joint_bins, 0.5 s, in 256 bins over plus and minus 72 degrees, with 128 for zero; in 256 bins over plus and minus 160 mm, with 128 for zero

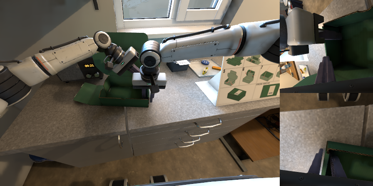R joints 107 22 -109 101 96 -76 83, 464 -73 19, 13 -4 -99, 12 99 -2, 24. L joints 86 19 -82 69 120 -66 36, 534 -74 88, -9 -71 -70, 8 70 -71, 0. Torso joints 311. Base. Head -5 47. Camera 148 -6 409, 68 -6 -73, -8 -100 0

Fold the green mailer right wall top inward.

139 130 140 127 141 113 124 47 128 128 128 128 128 128 128 0 128 128 128 128 128 128
